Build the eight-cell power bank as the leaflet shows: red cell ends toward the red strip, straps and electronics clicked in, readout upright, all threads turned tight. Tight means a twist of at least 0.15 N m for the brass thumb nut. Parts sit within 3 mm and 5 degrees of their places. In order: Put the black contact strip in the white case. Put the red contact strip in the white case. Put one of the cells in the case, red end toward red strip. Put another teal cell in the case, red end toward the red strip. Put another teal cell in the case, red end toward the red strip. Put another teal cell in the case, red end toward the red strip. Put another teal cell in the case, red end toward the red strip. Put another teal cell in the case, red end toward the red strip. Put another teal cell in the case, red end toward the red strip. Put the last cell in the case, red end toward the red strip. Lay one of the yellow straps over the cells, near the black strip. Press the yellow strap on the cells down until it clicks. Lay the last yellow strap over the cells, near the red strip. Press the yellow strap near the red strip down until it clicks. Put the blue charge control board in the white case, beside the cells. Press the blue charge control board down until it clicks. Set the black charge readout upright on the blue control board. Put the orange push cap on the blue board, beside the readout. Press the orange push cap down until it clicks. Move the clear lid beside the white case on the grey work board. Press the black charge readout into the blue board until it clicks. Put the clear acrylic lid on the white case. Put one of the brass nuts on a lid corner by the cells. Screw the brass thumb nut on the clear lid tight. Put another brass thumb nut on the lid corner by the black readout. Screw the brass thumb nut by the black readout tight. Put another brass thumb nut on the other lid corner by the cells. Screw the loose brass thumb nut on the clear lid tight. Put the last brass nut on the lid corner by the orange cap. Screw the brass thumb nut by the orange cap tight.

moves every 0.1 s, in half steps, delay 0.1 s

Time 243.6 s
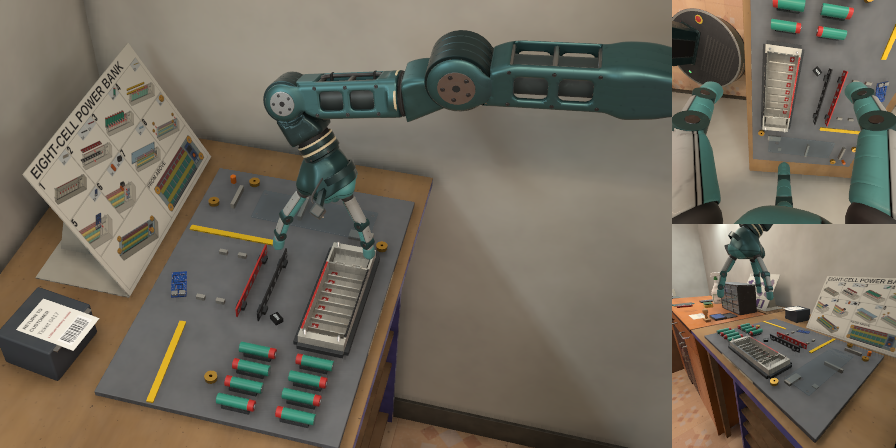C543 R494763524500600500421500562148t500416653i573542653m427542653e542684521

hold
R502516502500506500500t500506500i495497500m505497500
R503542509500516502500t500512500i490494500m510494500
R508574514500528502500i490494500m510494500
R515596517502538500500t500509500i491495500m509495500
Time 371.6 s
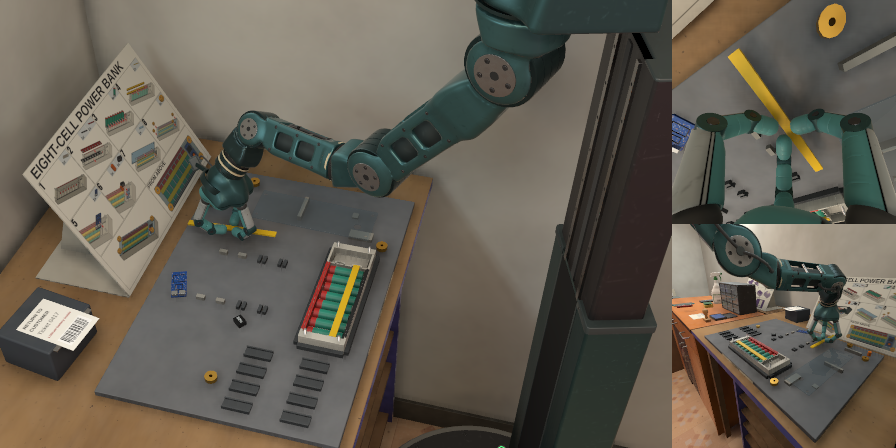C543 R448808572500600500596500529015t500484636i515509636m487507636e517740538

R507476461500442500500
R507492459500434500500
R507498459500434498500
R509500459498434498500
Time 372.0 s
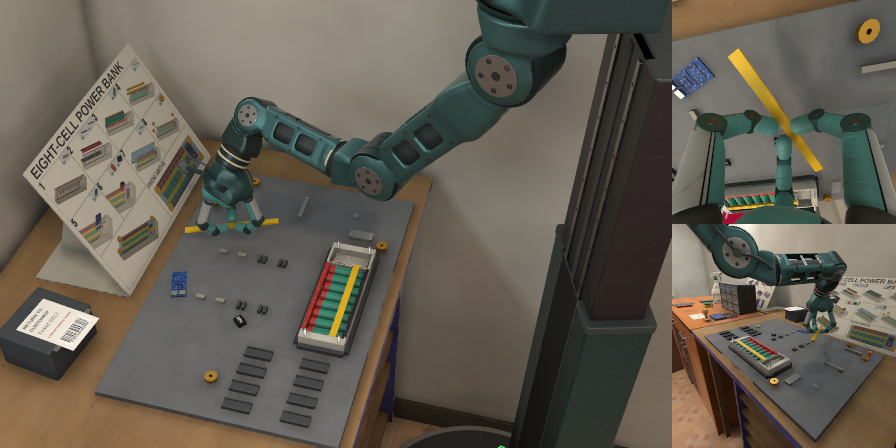C543 R449802565499600501578500562015t500484636i515509636m487507636e517740537

R509500459498434500500
R512498464498432500500
R515500470500434500500
R512500480500434500500
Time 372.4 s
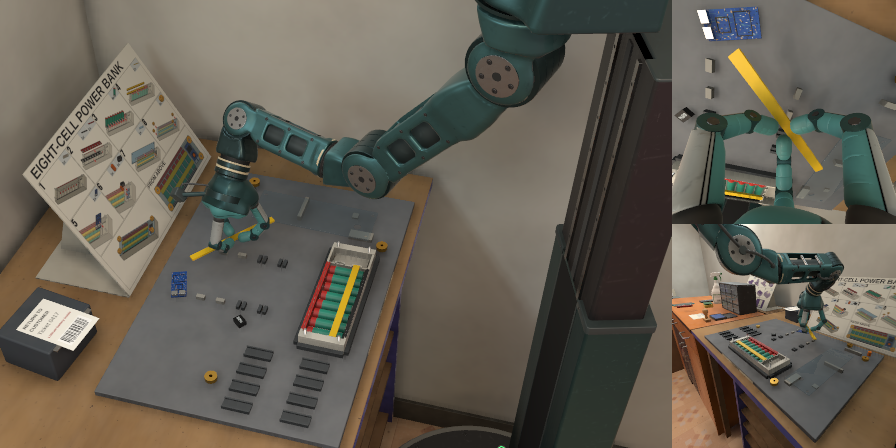C543 R451802556500600500540500592015t500484636i515509636m487507636e514739536

R506500487500434498500
R495500493500434498500
R486500498500434500500
R484500497500434500500
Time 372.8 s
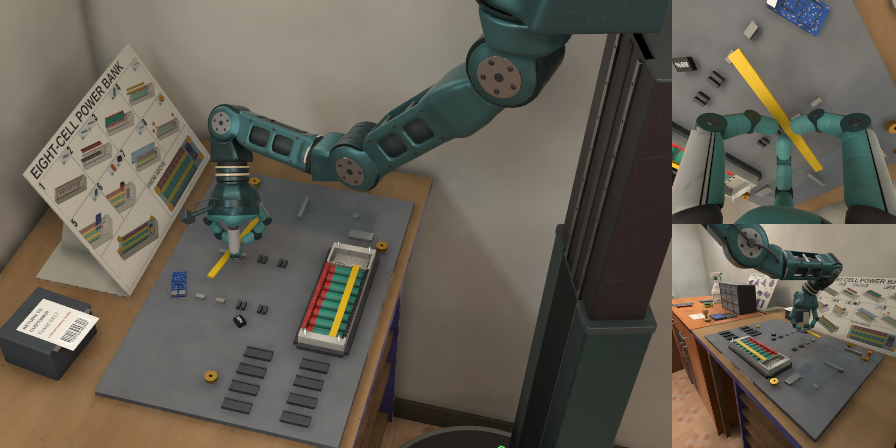C543 R453802553500600501493499600015t500484636i515509636m487507636e508734537

R491498494500434500500
R495498493500434500500
R499500492500434500500
R499500492500434498500
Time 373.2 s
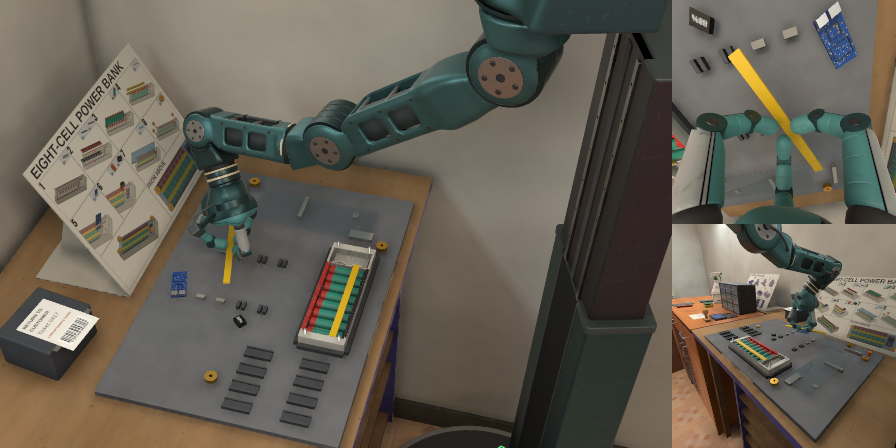C543 R450802552499600500448499585015t500484635i515509636m487507636e498724538

R497500491500432498500
R495498491500432500500
R497498491500434500500
R499500492500434500500
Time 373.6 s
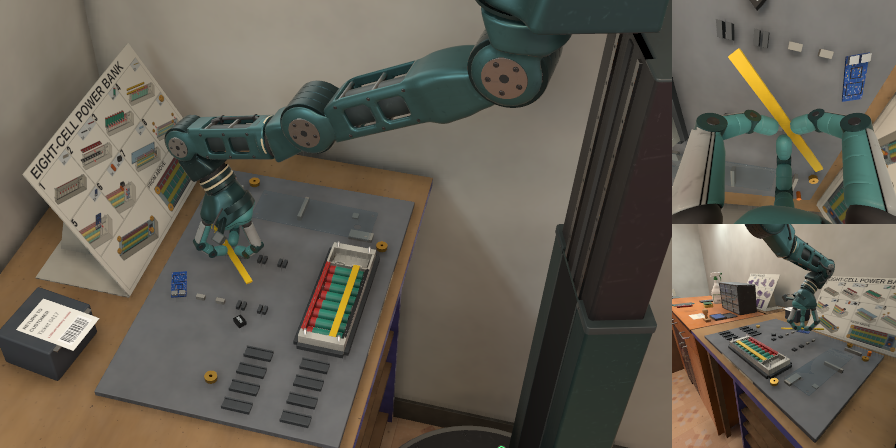C543 R450802551500600500414500551015t500484635i515509636m487507636e490715536

R497500491500434500500
R497500491500434500500
R495498493500434500500
R497500493500434500500
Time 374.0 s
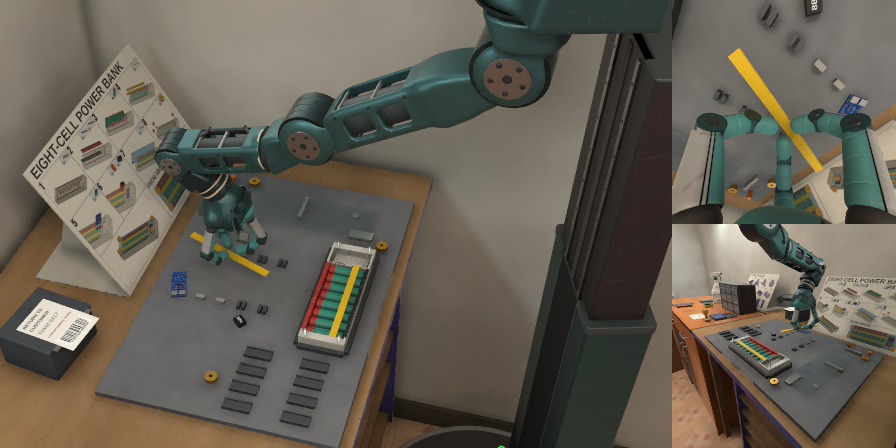C543 R449802549499600500400499505015t500484635i515509636m487507636e490718531

R497500493500434500500
R502502488500434500500
R511502486500434500500
R528502480502434500500
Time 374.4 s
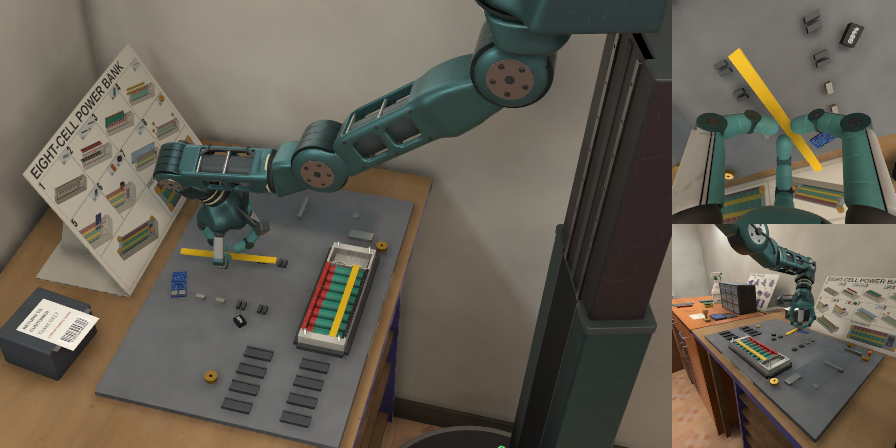C543 R449802548500600499409500458015t500484635i515509636m487507636e495727524

R544500477502434500500
R570500469500442500500
R589498464500450500500
R604498459500456500500
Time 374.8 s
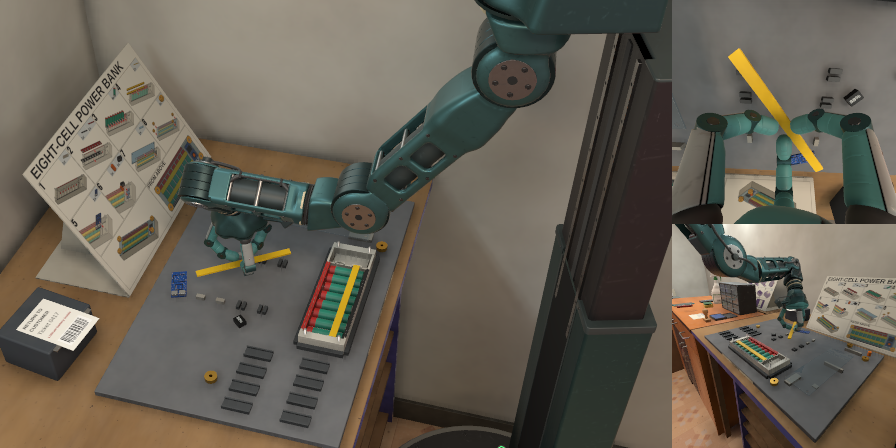C543 R458802543500600500437500422015t500484635i515509636m487507636e512742517

R607496457500456500500
R593484463500450500500
R574466468498442500500
R559452474498438500500
